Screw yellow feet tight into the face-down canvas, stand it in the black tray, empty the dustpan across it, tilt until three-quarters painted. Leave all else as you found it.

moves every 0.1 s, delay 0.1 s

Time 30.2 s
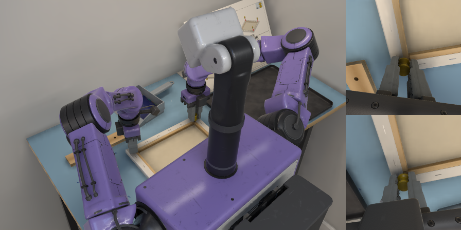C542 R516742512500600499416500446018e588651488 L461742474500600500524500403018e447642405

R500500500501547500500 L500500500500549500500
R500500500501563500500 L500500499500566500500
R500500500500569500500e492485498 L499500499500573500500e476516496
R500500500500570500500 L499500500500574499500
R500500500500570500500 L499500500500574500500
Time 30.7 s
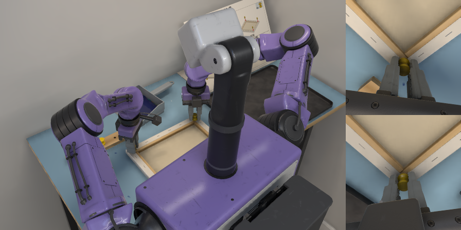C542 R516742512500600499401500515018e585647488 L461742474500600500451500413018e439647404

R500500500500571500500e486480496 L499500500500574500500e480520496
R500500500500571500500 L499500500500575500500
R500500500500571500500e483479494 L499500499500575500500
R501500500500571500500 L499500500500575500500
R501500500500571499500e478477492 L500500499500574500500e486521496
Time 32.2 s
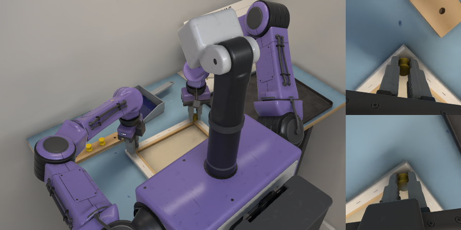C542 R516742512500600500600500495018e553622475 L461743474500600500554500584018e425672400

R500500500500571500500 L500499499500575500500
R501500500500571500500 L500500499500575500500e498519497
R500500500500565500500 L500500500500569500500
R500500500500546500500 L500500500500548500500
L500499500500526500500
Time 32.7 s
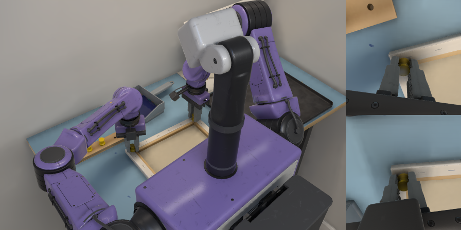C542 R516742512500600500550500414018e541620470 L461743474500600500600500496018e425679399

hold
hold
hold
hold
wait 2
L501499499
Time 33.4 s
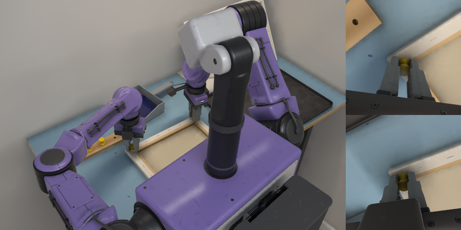C542 R516742512500600500539500408018e541620469 L461743474500600500598500482018e425679399

hold
hold
hold
R500500500500500500513 L500499500500500500513
hold
hold
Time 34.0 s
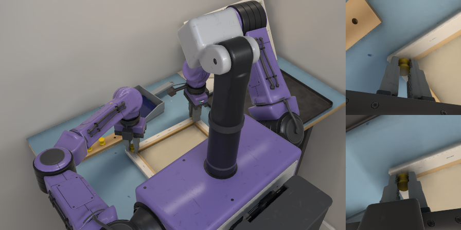C542 R516742512500600500539500408031e541620469 L461742474500600500598500482031e425679399

R500500500500487500500 L500500500500485500500e500499500
R500500500500465500500 L500500500500462500500
R500499500500445500500 L500500500500441500500e501489502
R501499500500435500500e528503514 L500500500500430500500
R500499500500432500500 L501500499500427500500
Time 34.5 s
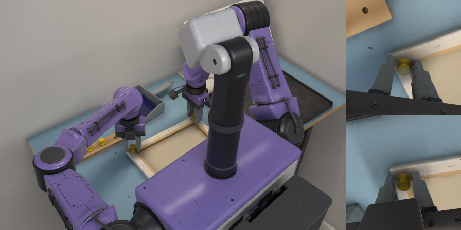C542 R516742512500600500572500430031e546620472 L461742474500600500597500525031e425676399

R500500500500432500500e532508515 L500500499500426500500e502483502
R500500500500431500500 L500499500500426500500
R500500500500431500500 L500500500500425500500e504484503
R500500500500431500500 L500500500500425500500
R500500500500432500500e533516515 L500500500500425500500
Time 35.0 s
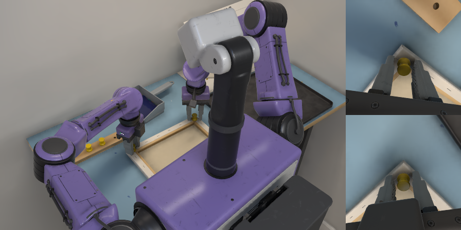C542 R516742512500600500598500522031e559624478 L461742474500600500526500597031e426668400

R500500500500432500500 L500499500500426500500e507479503
R500500500500432500500 L500499500500426500500
R500500500500432500500 L500500499499426500500e509481503
R500500500500431500500 L499500500499426500500
R500500499500431500500e528524510 L499500500500426499500e510483503
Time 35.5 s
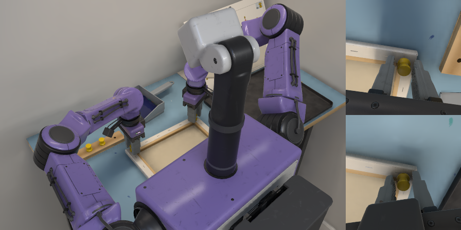C542 R516742512500600500536500593031e572632484 L461742474499600500428500569031e430660401

R500500500500431501500 L500499500500426500500
R500500500500432501500 L500499499500426500500e511482502
R500500500500432501500 L501499499500426500500
R500499500501431500500 L500500499500426500500
R500500499501431500500e516521505 L500500500500426500500e517481503
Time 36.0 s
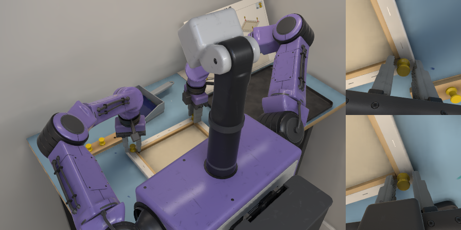C542 R516742512499600499442500581031e582642487 L461742474500600500404500470031e435651403

R499499499501431500500 L499500500500426500500
R500500500500432500500 L500499500500426500500
R500500501500431500500e511518503 L500500500500426500500e521484503
R500500500500432500500 L500500500500426500500
R500500500500445500500 L499500500500440500500
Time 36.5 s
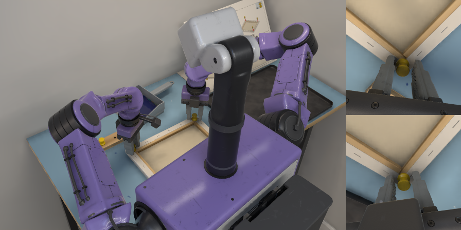C542 R516742512500600500400500496031e587650488 L461742474500600500480500402031e444644404

R500500500500466500500 L500499500500463500500
hold
hold
hold
hold
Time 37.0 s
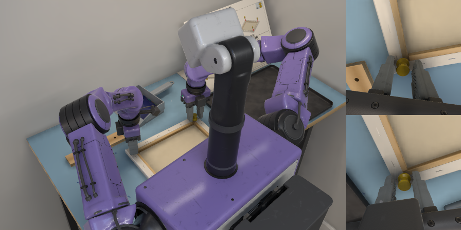C542 R516743512500600500409500457031e587651488 L461742474500600500523500403031e447642405

R500499499500500500469 L500500500500500500469
hold
hold
hold
R500499500500505500500 L499500499500506500500
R500500500500524500500 L499500499500526500500e488506498
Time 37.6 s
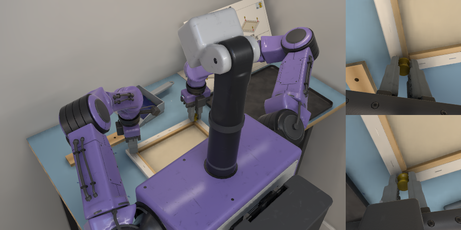C542 R516743512500600500409500458018e588651488 L461742474500600500522500403018e447642405

R500500500500546500500e496492499 L500500499500549500500
R500500500500561500500 L500500499500566500500
R499499500500567500500 L499500499500573500500
R500499500500569500500e490483497 L499500500500574500500e478518496
R500500500500569500500 L500500500500574499500
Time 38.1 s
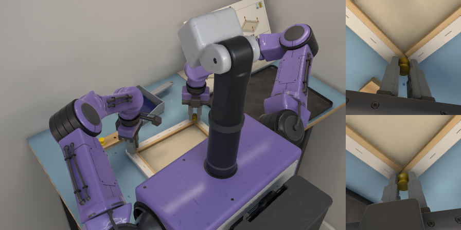C542 R516743512500600499403500525018e585646488 L461742474500600500450500413018e439647403

R500500500500569500500 L500500500500574500500
R500499500500569500500e484480495 L500500500500575500500e482521496
R500500500500569500500 L500500500500575500500
R500499500500569500500e481479493 L500500500500575499500
R500500500500569500500 L500500500500574500500
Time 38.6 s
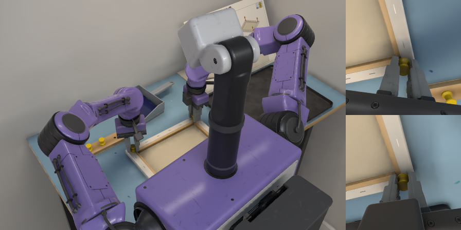C542 R516743512499600500468500595018e578638486 L461742474500600500400500502018e432656402

R500500500500569500500e475477491 L500500500500574500500e487522496
R500500500500569499500 L500500499500574500500
R500500500500569499500e472479490 L500500500500574500500
R500500501500569499500 L500500500500575500500e491521496
R501500501500569500500 L500500500500575500500
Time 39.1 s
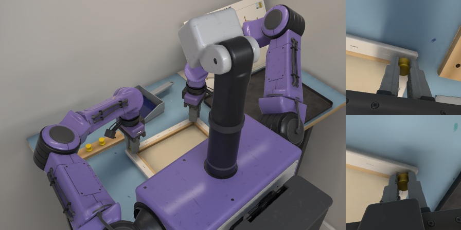C542 R516743512500600500562500579018e567628482 L461742474500600500454500589018e427664401

R501500500500569500500 L500500500500575500500e494522498
R501500500500569500500 L500500500500574500500
R500500500500569500500 L499500500500574500500e496520496
R500500500500569500500 L499500499500574500500
R500500500500569500500 L500500499500575500500e497519497
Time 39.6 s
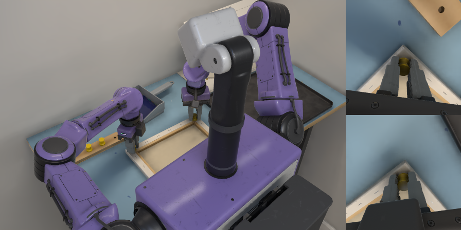C542 R516743512500600500600500491018e553622476 L461742474500600500555500583018e425672400

R501500500500568500500 L500500499500575500500
R501500500500568499500e472495486 L500500500500575500500e499519498
R501500500500563499500 L500500500500569500500
R501500500500545499500 L500500500500548500500
L500500500500526500500
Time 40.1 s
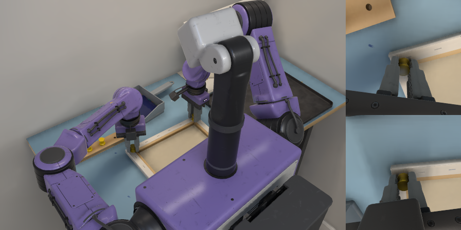C542 R516743512500600500550500413018e542620470 L461743474500600500600500494018e425679399

hold
hold
R500500500500500500500
hold
hold
R500500500500500500513 L500500499500500500513
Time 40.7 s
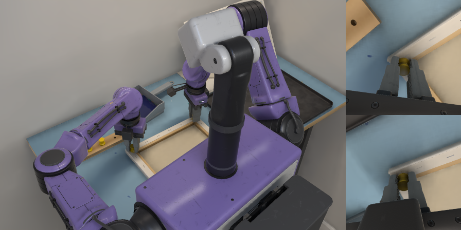C542 R516743512500600500539500408018e541620470 L461743474500600500598500480018e425679399

hold
L500500500500499500500
R500499500500486500500 L500499500500485500500e500499500
R500499500500465500500 L500499500500462500500
R500499500500445500500 L500500500500441500500e500489501
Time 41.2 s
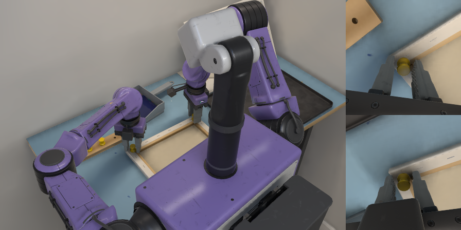C542 R516743512500600500550500414031e543620471 L461742474500600500600500495031e425679399

R500500500500434500500 L500500500500430500500
R500500500500431500500 L500500500500426500500e501484502
R500500500500431500500 L500499500500425500500
R500500500500431500500e533510516 L500500500500425500500e503483503
R500500500500431500500 L500499500500426500500
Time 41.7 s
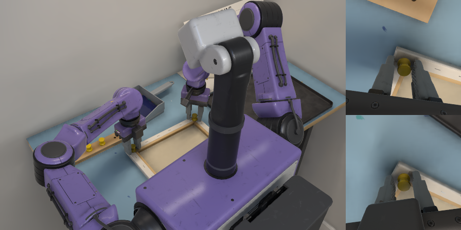C542 R516743512500600500600500492031e555623476 L461743474500600500556500583031e425671400

R500500500500431500500 L500500500499426500500e506483504
R500500500500431500500 L500500500499426500500
R500500500500431500500e534519514 L500500500500425500500e506483503
R500500500500431500500 L500499499500425500500
R500500500500431500500 L500499499500425500500e507481502
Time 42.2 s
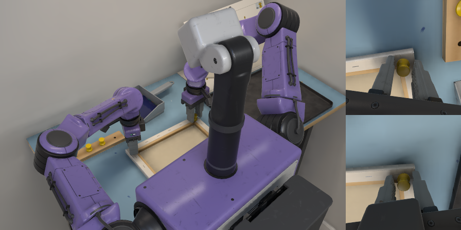C542 R516743512500600500560500580031e568629482 L461743474500600500454500589031e428664401

R500500500500431500500 L500499499500426500500
R500500500500431500500e527524509 L500500500500426500500e510481503
R500500500500431500500 L500500500500426500500
R500500499500431500500 L500500500500425500500e512482503
R500499500500431500500 L500499500500425500500
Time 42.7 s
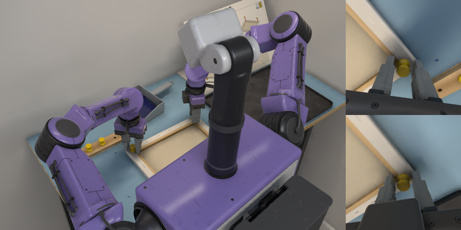C542 R516743512500600500466500594031e579639486 L461743474500600500400500503031e432655402

R500500499500431501500e519523505 L500499500500425500500
R500500500500431501500 L500500500500426500500
R500500500500431501500 L500500500500426500500e518482503
R500500500500431500500e512518503 L500500500500426500500
R500500500500431500500 L499500500500425500500
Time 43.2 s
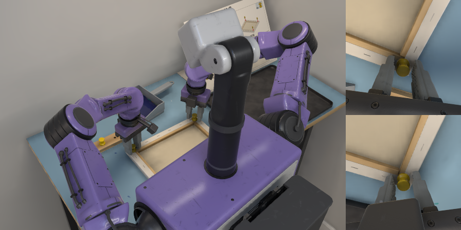C542 R516743512500600499403500523031e585647488 L461743474500600500450500414031e440647404

R500500499500431500500 L499500500500426500500
R500500500500445500500 L500499500500440500500e518487502
R501500500500466500500 L500499500500464500500
R500500500 L500499499500485500500
Re503504500
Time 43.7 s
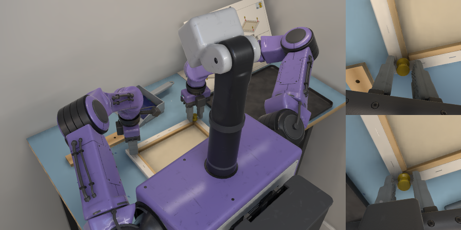C542 R516743512500600499410500456031e587651488 L461742474500600500522500402031e446643405

hold
L500500500
hold
R500500500500500500469 L500500500500500500469
hold
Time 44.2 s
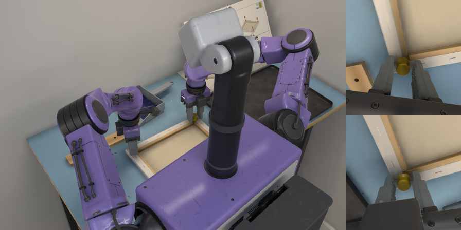C542 R516743512500600499411500455022e588652489 L461742474500600500522500402029e446643404

hold
hold
R500500500500505500500 L500500500500505500500
R500500500500524500500 L500500500500526500500
R500500500501545500500 L500500500500549500500
R500500500501561500500e494487498 L500500500500566500500e478514496
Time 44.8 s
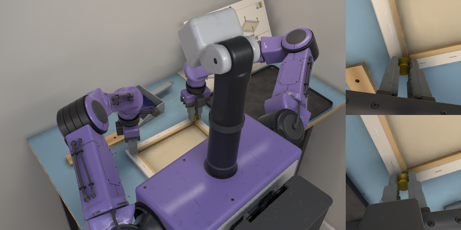C542 R516743512500600499405500467018e587651488 L461742474500600500508500400018e444644404

R500500500500568500500 L500500500500573499500
R500500500500569500500 L500500500500574499500
R500500500500569500500e489482497 L500500500500574499500e480519496
R500500500500569500500 L500500499500574499500
R500500500500569500500 L500500500500574500500e482521496
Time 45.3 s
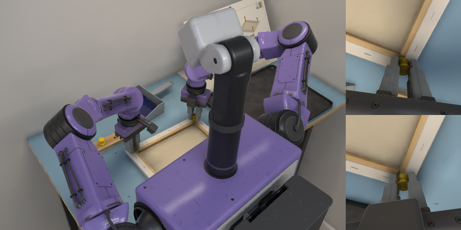C542 R516743512500600500419500559018e583644487 L461743474500600500419500442018e436651403

R500500500500570500500 L500500500500575500500
R500500500500570500500e481478494 L500500500500574499500e484522496
R500500500500570500500 L499500500500575499500
R500500500500569500500e477478492 L499500500500574499500e487521496
R500500500500569500500 L500500499500575499500
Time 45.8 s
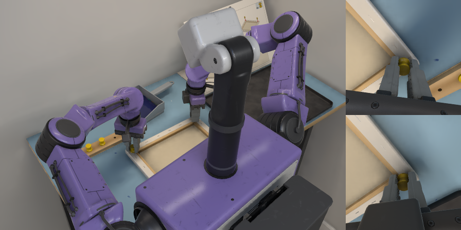C542 R516743512499600500505500600018e575634485 L461743474500600500410500544018e430660402

R500500500500569499500e473479489 L500500499500574499500e490522496
R501500501500569499500 L500500499500575500500
R501500501500569500500 L500500500500574500500e492522496
R501500501500569500500 L500500500500574500500
R501500501500569500500 L499500500500574500500e494521497
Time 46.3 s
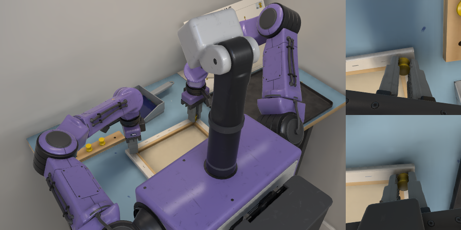C542 R516743512500600500586500550018e562626480 L461743474500600500495500600018e426668400

R500500500500569500500 L499500500500575500500
R500500500500569500500e469489486 L499500499500575500500e496520497
R500500500500569500500 L499500499500575500500
R501500500500570500500 L500500499500574500500e498520497
R501500500500569500500 L500500500500574500500
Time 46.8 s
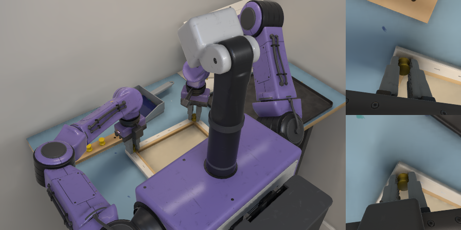C542 R515743512500600500589500455018e549621474 L461743474500600500585500552018e425676399

R501500500500564500500 L500500500500569500500
R500500500500545500500 L500500500500549500500e500512498
hold
hold
L500500499500502500500
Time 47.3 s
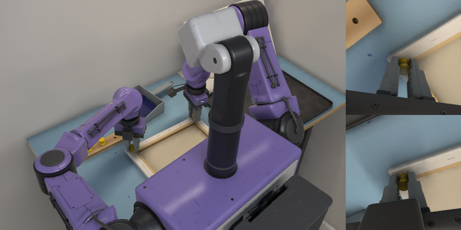C542 R516743512500600500540500408018e542620470 L461743474500600500598500481018e425680399

hold
R501500500500500500513 L500500499500500500513
hold
hold
hold
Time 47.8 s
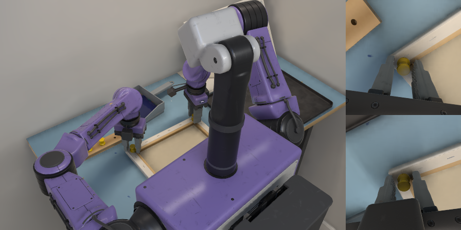C542 R516743512500600500539500408031e542620470 L461743474500600500598500481031e425680398

hold
R500500499500486500500 L500500500500485500500
R500500499500465499500e516502508 L501500500500462500500
R500500500500445500500 L501499500500441500500
R500499500500434500500 L501499500500430500500e501484503
R500499501500431500500 L500499500500427500500
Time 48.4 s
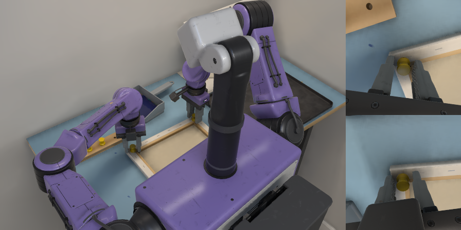C542 R516743512500600500579500438031e548621474 L461743474500600500594500533031e425676399

R500499500500431500500 L500500500500426500500e502483503
R499500500500431500500 L499499500500426500500
R499500500500431500500 L500500500500426500500e504482503
R500500500500431500500 L500500500500426500500e504482502
R500500500500431500500 L500500500500425500500
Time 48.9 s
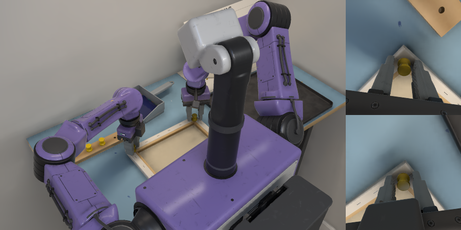C542 R516743512500600500595500533031e561625479 L461743474500600500517500599031e426669400

R500500500500431500500e534520514 L500499500500425500500e506483503
R500500500500431500500 L500499500500425500500
R500500500500431500500 L500500500499426500500
R500500500500431500500e528524510 L500500500500426499500e508481504
R500500500500431500500 L500500500500426499500
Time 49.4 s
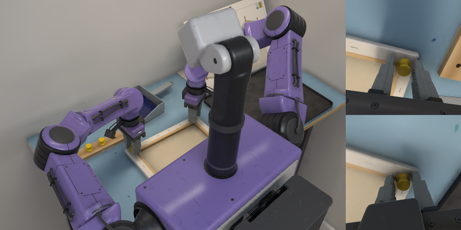C542 R516743512500600500524500597031e574634484 L461743474500600500422500562031e429661401

R500500500500431500500 L500499499500426500500e510482503
R500500500500431500500 L500499499500426500500
R500500500500431500500e520523506 L500499499500426500500e513481503
R500500500500431500500 L500500500500425500500
R500500500500431501500 L500500500500425500500
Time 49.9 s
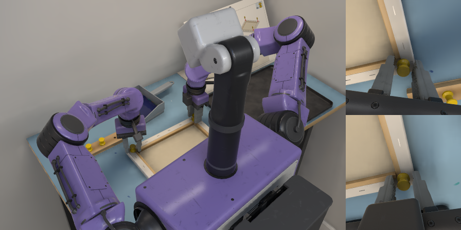C542 R516743512500600500432500573031e582644487 L461743474500600500408500462031e434652403

R500500500500431501500 L500500500500425500500e518482504
R500500499500431501500e512519503 L500500500500426500500
R500500499500431500500 L500500500500426500500
R499500499500431500500 L499499500500426500500
R500499500501445500500 L500499500500441500500
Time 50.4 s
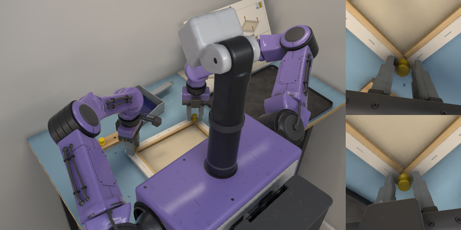C542 R516743512500600499401500483031e587651488 L461743474500600500489500401031e443645404

R500499500500466500500 L499499500500464500500
hold
R500500500500496500500
hold
L500500499500500500500
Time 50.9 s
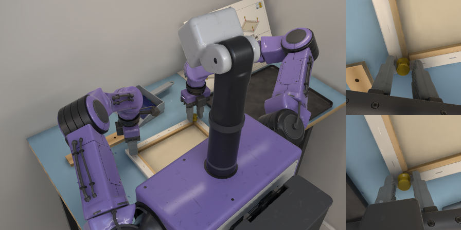C542 R516743512500600500411500454031e588652488 L461743474500600500521500402031e446643405

R500500500 L501500499
hold
R499500500500500500469 L500500500500500500469
hold
hold
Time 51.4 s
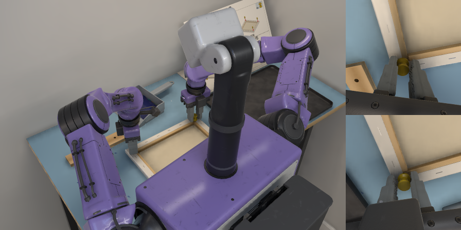C542 R516743512500600500411500454018e588652489 L461743474500600500521500402018e446643405

hold
R501500500500505500500e502503500 L500500500500505500500e494503499
R501500500500524500500e501499499 L500500500500526500500
R500500500500546500500 L500500500500549500500
R500500500500562500500 L499500499500566500500
R500500500500568500500e492485498 L499500499500573499500e478516496
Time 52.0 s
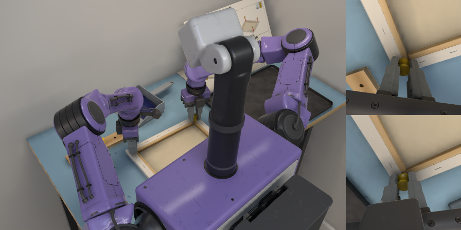C542 R516743512500600500401500483018e587650488 L461743474500600500489500401018e442646404

R500500500500569500500 L499500499500574499500
R500500500500569500500 L500500500500574500500e479520496
R500500500500569500500 L500500500500574500500
R500500500500569500500e486481496 L500500500500575500500
R500500500500570500500 L500500500500575500500
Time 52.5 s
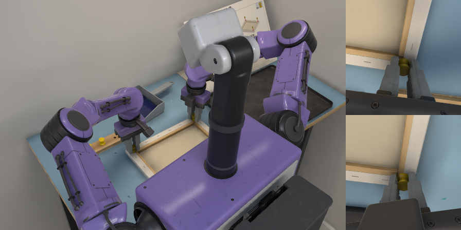C542 R516743512499600500432500573018e582643487 L461743474500600500408500461018e434654403

R500500500500570500500e482479494 L500500500500575500500e485522496
R500500500500570500500 L500500500500574500500
R500500500500569500500e477478492 L500500500500574499500
R500500500500569500500 L500500500500574499500
R500500500500569500500e473478490 L500500500500575500500e491521497
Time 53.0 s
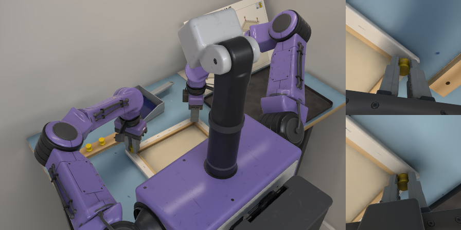C542 R516743512499600500525500597018e573633484 L461743474500600500422500562018e429662401

R500500500500569500500 L500500500500575500500
R500500500500569500500 L500500500500574500500e492523496
R500500500500570500500 L500500500500574500500
R500500500500570500500e469484487 L500500500500574500500
R500500500500569500500 L500500500500575500500e497518498
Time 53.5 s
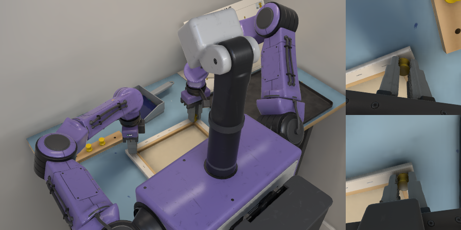C542 R516743512500600501595500532018e560625479 L461743474500600500517500599018e426670400

R500500501500569500500 L500500500500575500500
R501500501500569500500 L500500500500575500500e498519498
R501500500500569500500 L500500499500574500500
R500500500500569500500 L500500499500574500500e499520498
R500500500500564500500 L500500499500569500500
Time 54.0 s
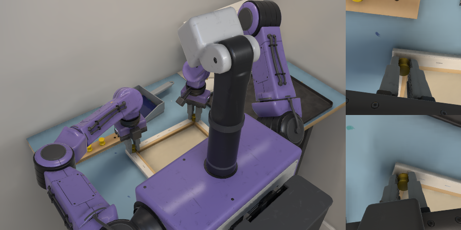C542 R516743512500600500578500438018e547621473 L461743474500600500594500533018e425677399

R500500501500545500500 L500500499500550500500
R500500500
L501500500
R500500500
R500500500500500500500
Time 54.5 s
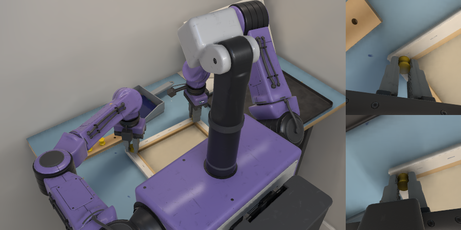C542 R516743512500600500539500408018e542620471 L461743474500600500598500480018e425680398

R500500500500500500513
hold
hold
hold
hold
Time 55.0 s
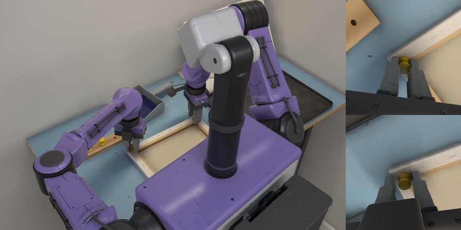C542 R516743512500600500539500408031e542620471 L461743474500600500598500480018e425680399

R500500500500486500500
R500500500500466500500e516502508
R500500500500447500500
R500499500500437500500
R500499500500434500500e530507514
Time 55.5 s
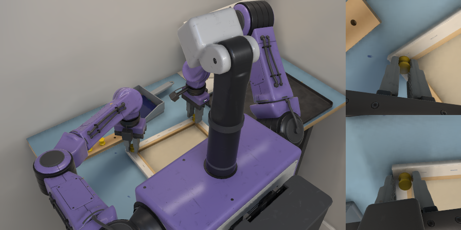C542 R516743512500600500577500437031e548621474 L461743474500600500598500480018e425680399

R500499500500433500500
R500500500500434500500
R500500500500434500500e532513515
R500500499500434500500
R500500500500434500500
